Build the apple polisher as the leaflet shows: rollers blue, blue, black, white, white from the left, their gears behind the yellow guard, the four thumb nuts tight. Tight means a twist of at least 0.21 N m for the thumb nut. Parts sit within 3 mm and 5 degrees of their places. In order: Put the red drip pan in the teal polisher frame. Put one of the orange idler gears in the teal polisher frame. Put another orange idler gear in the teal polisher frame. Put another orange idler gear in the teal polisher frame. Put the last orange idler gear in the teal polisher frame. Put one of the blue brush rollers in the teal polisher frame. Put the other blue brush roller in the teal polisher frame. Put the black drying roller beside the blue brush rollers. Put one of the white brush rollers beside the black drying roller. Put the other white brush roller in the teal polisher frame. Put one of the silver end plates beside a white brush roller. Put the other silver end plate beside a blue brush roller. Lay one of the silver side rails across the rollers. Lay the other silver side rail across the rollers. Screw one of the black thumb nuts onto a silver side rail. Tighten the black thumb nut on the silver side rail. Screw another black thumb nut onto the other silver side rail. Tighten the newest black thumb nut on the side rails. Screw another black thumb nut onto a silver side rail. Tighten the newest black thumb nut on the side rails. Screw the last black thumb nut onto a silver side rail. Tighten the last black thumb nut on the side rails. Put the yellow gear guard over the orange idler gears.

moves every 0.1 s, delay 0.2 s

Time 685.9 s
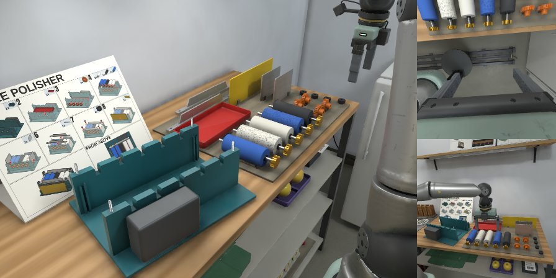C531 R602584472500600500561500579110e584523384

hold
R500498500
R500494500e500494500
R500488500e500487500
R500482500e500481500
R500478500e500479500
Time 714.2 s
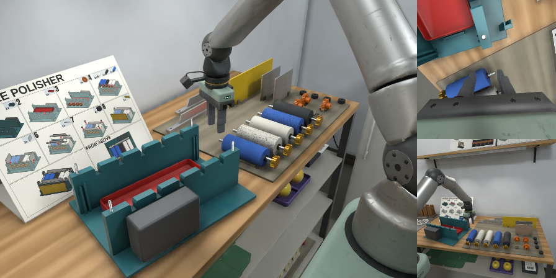C531 R507622470500600500450500587044e555506420

B500466500
B500454499
B499446499
B499441500
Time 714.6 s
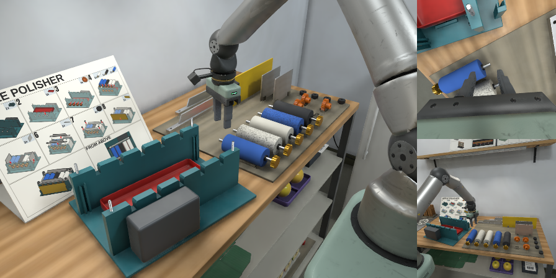C531 R515622480500600500450500587044e563506430

R501500500 B500440500
B500443499
B500450499
B500460500
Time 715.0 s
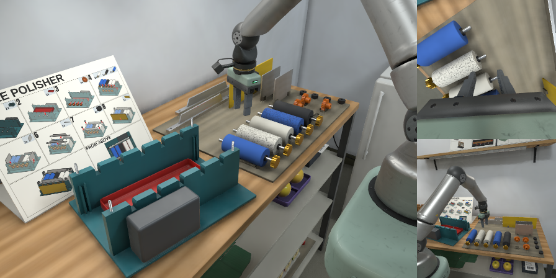C531 R532622501500600500450500587044e580506451

B500472500
B500486500
hold
hold
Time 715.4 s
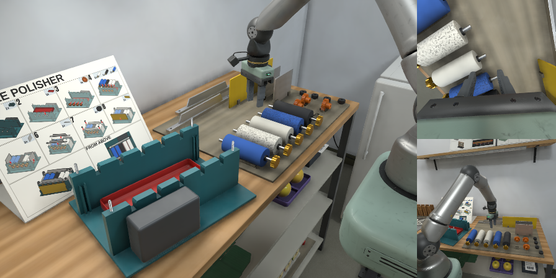C531 R540622512500600500450500587044e588506461

hold
hold
hold
R501499501500501500500
R506491504500504500500
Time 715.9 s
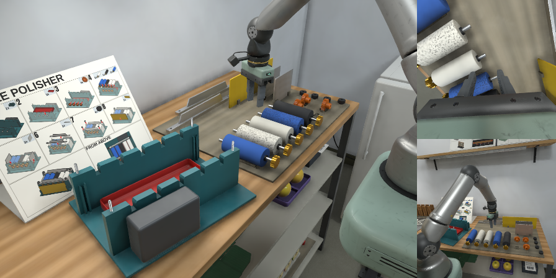C531 R539622511500600500450500587044e587506461

R513484508500508500500
R521485512500512500500
R526490515500516500500
R526494516500517500500
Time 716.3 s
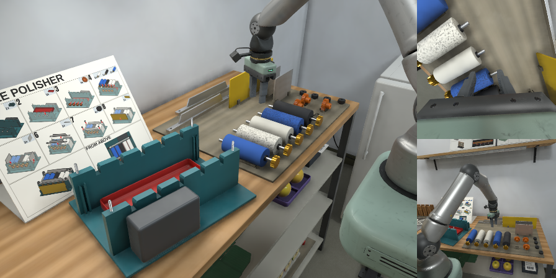C531 R543618514500600500458500591044e591503459

R525496515500518500500
R523498514500518500500
R523499513500518500500
R521500513500518500500
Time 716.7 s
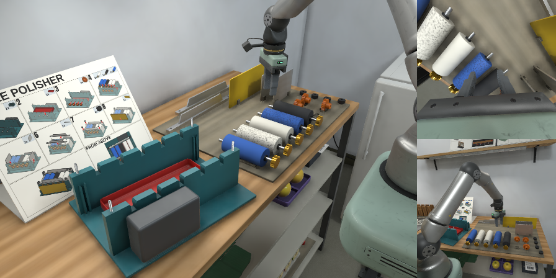C531 R555616520500600500484500599044e594502460

R521500513500518500500
R521501513500518500500
R522501512500517500500
R522502513500517500500
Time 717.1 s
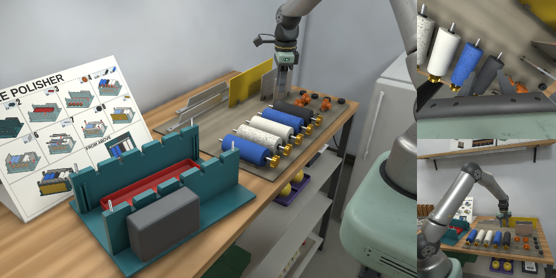C531 R564615526500600500511500599044e597503461

R523502514500518499500
R524504514500518499500
R525506514500518500500
R527510516500517500500
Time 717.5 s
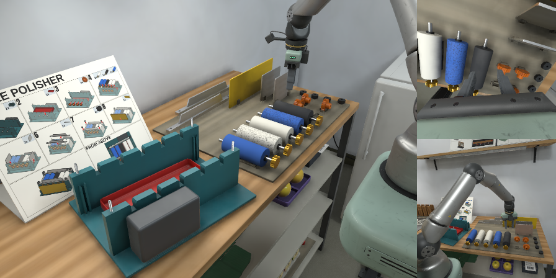C531 R574616532500600500538500593044e599505463

R526515516500515500500
R517520511500510500500
R507521504500505500500
R502514501
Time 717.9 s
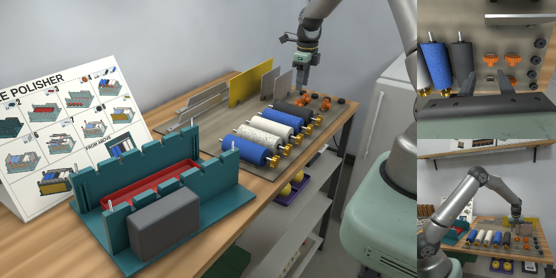C531 R585622539500600499559500581044e601510468

hold
R500500500501500500500
hold
hold
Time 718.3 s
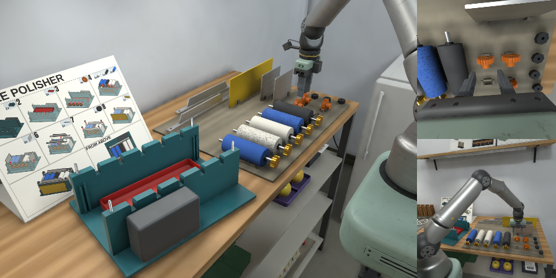C531 R586627539500600500561500579044e601512470

R500509500
R500518499
R499523499
R499522500
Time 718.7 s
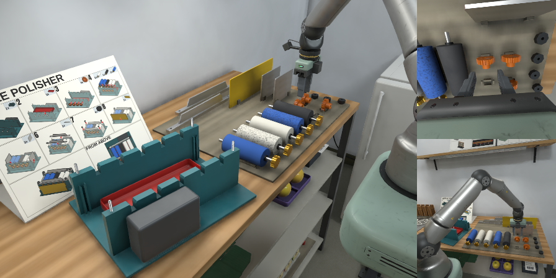C531 R586629539500600500561500579044e601514471

R500520500
R500517500
R500510500
hold
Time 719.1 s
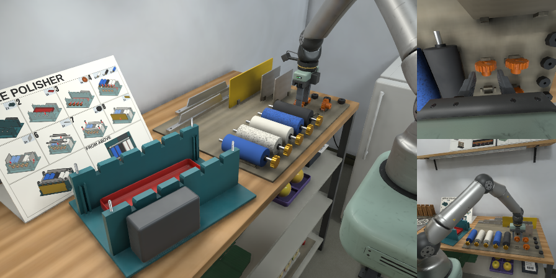C531 R586638539500600500561500579044e600519474

hold
R500500500500500500460
R500500500500500500460
R500500500500500500471
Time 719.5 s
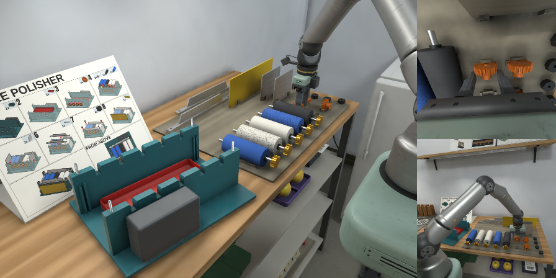C531 R586640539500600500561500579043e600519475

hold
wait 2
R499486500500498500500
R497472498500495500500
R489463493500490500500
